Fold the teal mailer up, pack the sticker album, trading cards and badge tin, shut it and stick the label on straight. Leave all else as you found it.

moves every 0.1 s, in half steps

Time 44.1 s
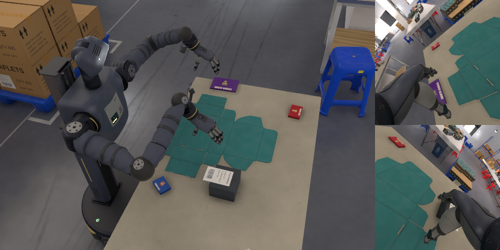C545 R502776506500600500596500471096t515488623i521606624m504606625r487607622l472604602e440752446 L506769616500600500404500529096t515512623i521394624m504394625r487393622l472396602e432759673

hold
R500498500 L500498500
R500490500e500490500 L500490500e500490500
R500480500e500480500 L500480500e500482500
R498472500e500472500 L498472500e500472500
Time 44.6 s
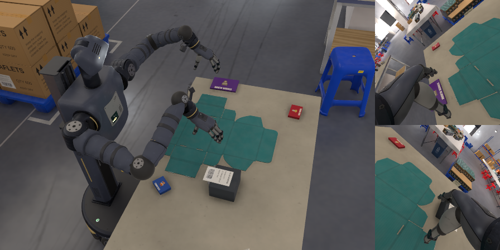C545 R502774506500600500596500471096t515488623i521606624m504606625r487607622l472604602e440750446 L506767616500600500404500529096t515512623i521394624m504394625r487393622l472396602e432757673

R498464500e500466500 L498464500e500464500
R500456500e500458500 L500456500e500454500
R500448500e502452502 L500448500e498444502
R500448500e500450500 L500448498e500444502
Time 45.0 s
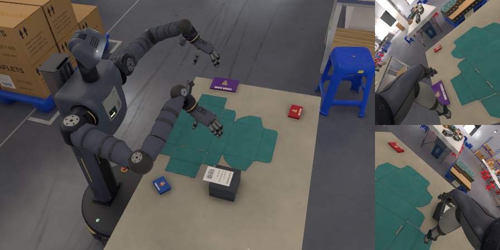C545 R502764506500600500596500471096t515488623i521606624m504606625r487607622l472604602e440741446 L506757616500600500404500529096t515512623i521394624m504394625r487393622l472396602e432747673

R500454500e500454500 L500454500e500454500
R500460500e500458500 L500458500e500462500
R500460500e500460500 L500460500e500460500
R500460500e500462500 L500460500e500462500
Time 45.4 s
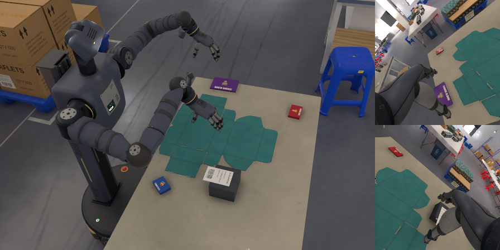C545 R502755506500600500596500471096t515488623i521606624m504606625r487607622l472604602e440731446 L506748616500600500404500529096t515512623i521394624m504394625r487393622l472396602e432737673

R498458500e500460500 L500458500e500460500
R498456500e500456500 L500456500e500458500
R500456500e500456500 L500456500e500454500
R500458500e500458500 L498458500e500458500
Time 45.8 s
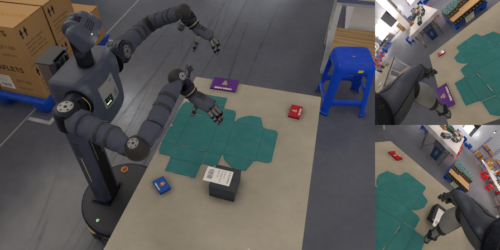C545 R502746506500600500596500471096t515488623i521606624m504606625r487607622l472604602e440722446 L506740616500600500404500529096t515512623i521394624m504394625r487393622l472396602e432728673

R500462500e500462500 L498462500e500462500
R500466500e500466500 L500466500e500468500
R500466500e500466500 L500466500e500466500
R500468500e500468500 L500466498e500468500
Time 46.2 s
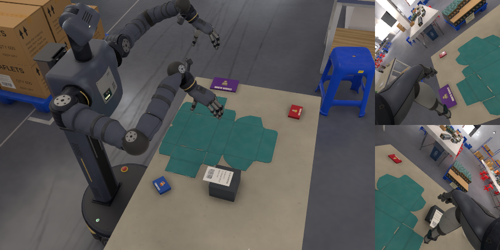C545 R502738506500600500596500471096t515488623i521606624m504606625r487607622l472604602e440714446 L506732616500600500404500529096t515512623i521394624m504394625r487393622l472396602e432720674

R500462500e500462500 L500462498e500464500
R498458500e500458500 L500460500e500460500
R498462500e500462500 L500462500e500462500
R500460498e500462500 L500460500e500460500
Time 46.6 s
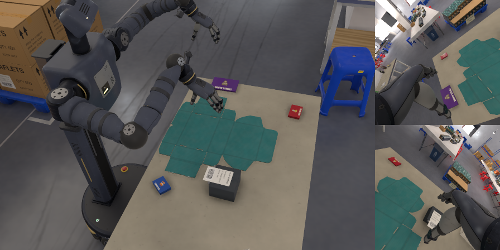C545 R502730506500600500596500471096t515488623i521606624m504606625r487607622l472604602e440706446 L506723616500600500404500529096t515512623i521394624m504394625r487393622l472396602e432712673

R500458498e500458500 L500456500e500458500
R500458500e500456500 L498458500e500460500
R498462500e500460500 L498460500e500462500
R500462500e500462500 L500464500e500464500
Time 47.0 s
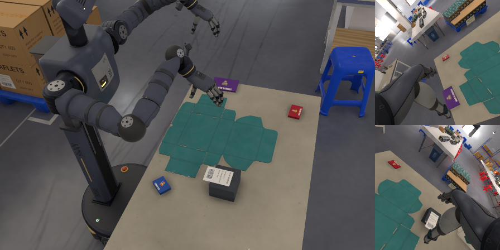C545 R502721506500600500596500471096t515488623i521606624m504606625r487607622l472604602e440697446 L506714616500600500404500529096t515512623i521394624m504394625r487393622l472396602e432703673

R500464500e500464500 L500464500e500464500
R500466500e500466500 L500466500e500466500
R500472500e500470500 L500472500e500474498
R500480500e498476498 L500480500e500486498
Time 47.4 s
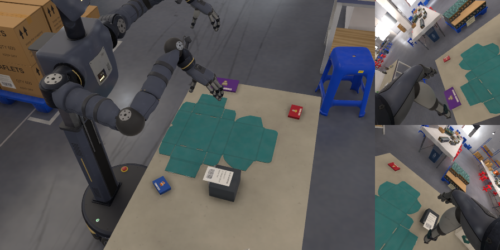C545 R502713506500600500596500471096t515488623i521606624m504606625r487607622l472604602e440689446 L506706616500600500404500529096t515512623i521394624m504394625r487393622l472396602e432696673

Le500494498
hold
R500498500 L500498500
hold
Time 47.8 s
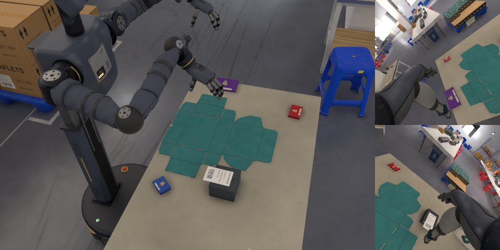C545 R502712506500600500596500471096t515488623i521606624m504606625r487607622l472604602e440688446 L506705616500600500404500529096t515512623i521394624m504394625r487393622l472396602e432695673

hold
hold
R498500502502500500500
R499504506506500501500
R496510516514500503500
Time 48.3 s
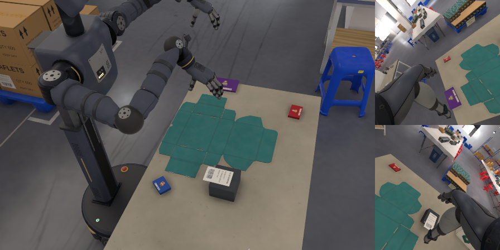C545 R502712507500600502596501471096t515488623i521606624m504606625r487607622l472604602e440688446 L506705616500600500404500529096t515512623i521394624m504394625r487393622l472396602e432695673

R492516527521502505500e495510493
R488518536531502507500e494508490
R483520545540504511500e492518490
R477520556550506516500e492526492
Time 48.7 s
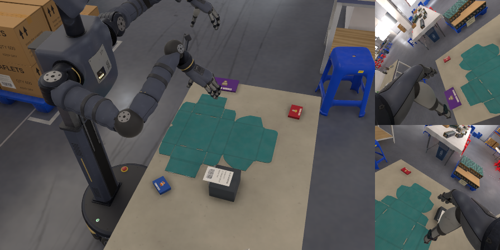C545 R499716515494597524595513471096t515488623i521606624m504606625r487607622l472604602e439691445 L506705616500600500404500529096t515512623i521394624m504394625r487393622l472396602e432695673

R473518566557510519500e490532491
R467510570566514525500e487532487
R462498575572518533500e485534486
R458484575579522541500e483536486
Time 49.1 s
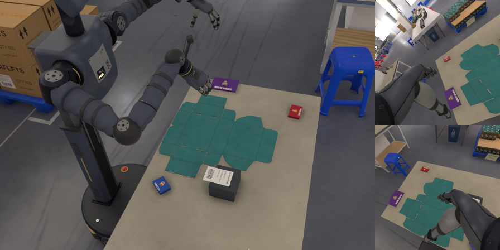C545 R493718530484577561589539474096t515488623i521606624m504606625r487607622l472604602e436698442 L506705616500600500404500529096t515512623i521394624m504394625r487393622l472396602e432695673

R459470571585528550500e479542485
R464454559589530559500e475544484
R473440547591532570500e473544484
R485430531593534579500e473544485
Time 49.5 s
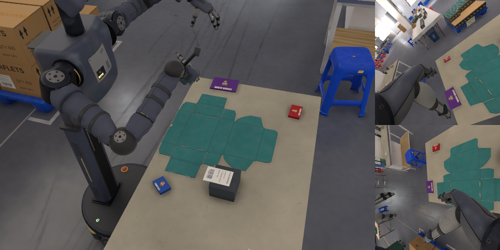C545 R485706547485508598555584502096t515488623i521606624m504606625r487607622l472604602e431707439 L506705616500600500404500529096t515512623i521394624m504394625r487393622l472396602e432695673

R499428512595534587500e469546485
R514430493593534593500e468544487
R531440474593532597500e467544490
R542456458590530599500e469542493
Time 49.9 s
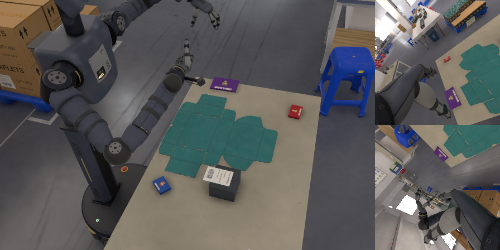C545 R489689546527445579501582557096t515488623i521606624m504606625r487607622l472604602e425716436 L506705616500600500404500529096t515512623i521394624m504394625r487393622l472396602e432695673

R553478447588528600500e468540495
R559504440586528600500e470538495
R560532436582528599500
R556562437578530598500
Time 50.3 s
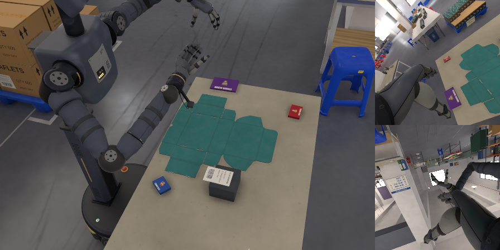C545 R503689532582452530477520595096t515488623i521606624m504606625r487607622l472604602e419724435 L506705616500600500404500529096t515512623i521394624m504394625r487393622l472396602e432695673

R547586439572530597500
R533610446565532593500
R517626451559534592500
R497636458555534591500
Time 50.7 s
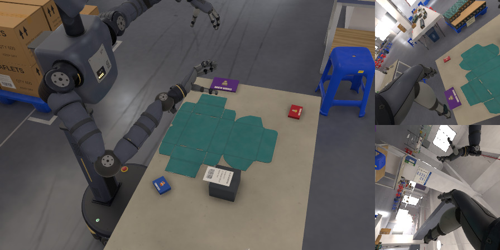C545 R512714518599513497508463593096t515488623i521606624m504606625r487607622l472604602e414729435 L506705616500600500404500529096t515512623i521394624m504394625r487393622l472396602e432695673

R479642466548534587500
R459642472540534585500
R443636479535534582500e481516502
R430626484530532577500e484512500
